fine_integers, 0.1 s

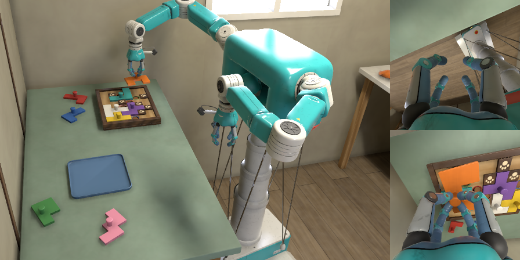R 379 -519 137, 0 0 -100, 91 42 0, 15, tips 0 -14 122, 15 0 122, 0 15 122, -14 0 122. L 317 160 176, 1 0 -100, 22 -98 0, 45, tips 0 29 123, 29 0 123, 0 -29 123, -29 0 123. Base. Camera 1006 1132 993, -42 -72 -55, -88 47 6
37928,-51923,13682,-16861,-26448,-36,1536,0,-1403,12215,1451,0,12209,0,1473,12172,-1434,0,12208,31659,15962,17626,-31191,-3461,-136,4452,0,2895,12294,2867,0,12323,0,-2897,12285,-2883,0,12304,0,0,0

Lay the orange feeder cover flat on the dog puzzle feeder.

37976,-51996,13632,-16859,-26435,-29,65,0,109,11363,-752,100,10811,0,-530,10973,767,100,10811,31715,15893,17623,-31189,-3459,-136,4443,0,2812,12302,2809,0,12315,0,-2945,12294,-2846,0,12293,457,365,-941
